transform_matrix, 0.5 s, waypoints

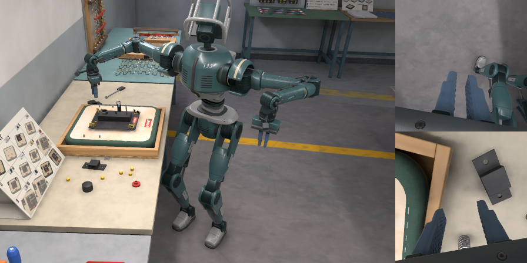R 230 -622 102, 0 0 -100, -51 -86 0, 44. L 295 453 186, -1 -1 -100, 11 -99 1, 14. Base. Camera 1635 916 1030, -75 -44 -50, -53 85 4
right matrix: 0.857 -0.515 0.001 0.230 -0.515 -0.857 0.002 -0.622 0.000 -0.002 -1.000 0.102; gripper: 0.044
left matrix: 0.994 0.110 -0.009 0.295 0.110 -0.994 -0.012 0.453 -0.010 0.011 -1.000 0.186; gripper: 0.014
base: 0.000 0.000 0.000

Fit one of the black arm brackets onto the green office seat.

right matrix: 0.959 -0.282 0.003 0.204 -0.282 -0.959 -0.003 -0.682 0.004 0.002 -1.000 0.048; gripper: 0.058
left matrix: 0.994 0.110 -0.009 0.295 0.110 -0.994 -0.012 0.453 -0.010 0.011 -1.000 0.187
